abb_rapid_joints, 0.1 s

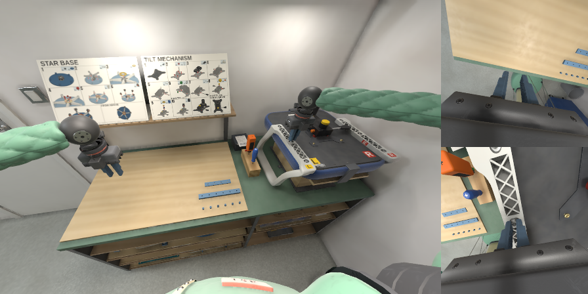R joints 106 70 -114 116 91 -80 41, 667 -421 1063, 0 0 -100, 6 -100 0, 10. L joints 84 78 -90 134 85 -87 60, 535 370 1060, 0 0 -100, 6 -100 0, 26. Torso joints 768. Base. Head -6 43. Camera 143 -8 1532, 72 -7 -69, -10 -100 0
T_ROB_R: MoveAbsJ [105.9,70.1,-113.6,115.9,90.8,-79.8,41.0], vmax, fine, tool0;
T_ROB_R: g_MoveTo 9.6;
T_ROB_L: MoveAbsJ [84.2,77.8,-89.9,134.0,85.0,-86.8,59.9], vmax, fine, tool0;
T_ROB_L: g_MoveTo 25.9;
Set_torso [767.7];
Set_base [0.0,0.0,0.0];
Set_head [-5.7,42.9];

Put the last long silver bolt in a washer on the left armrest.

T_ROB_R: MoveAbsJ [105.8,70.2,-113.6,115.9,90.7,-79.6,40.9], vmax, fine, tool0;
T_ROB_R: g_MoveTo 0.5;
